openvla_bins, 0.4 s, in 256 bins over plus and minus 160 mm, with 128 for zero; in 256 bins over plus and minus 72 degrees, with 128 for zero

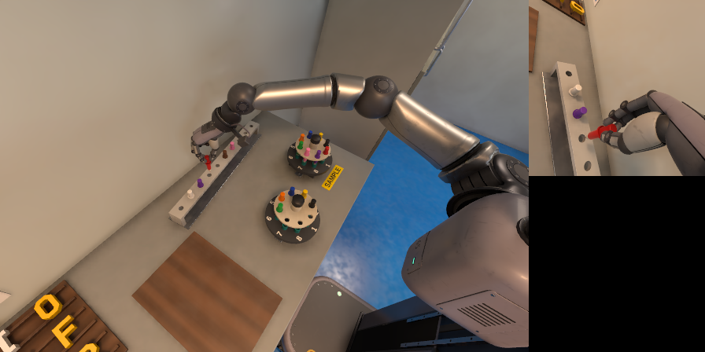R -157 -52 655, -8 61 79, -99 6 -14, 5, tips 13 31 105, 21 47 106, 5 49 106, -8 34 52. Base. Camera 630, 8 -61 -79

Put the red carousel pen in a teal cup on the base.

180 124 81 130 115 112 0 128 128 128 128 128 128 128 128 128 128 128 127 128 128 128
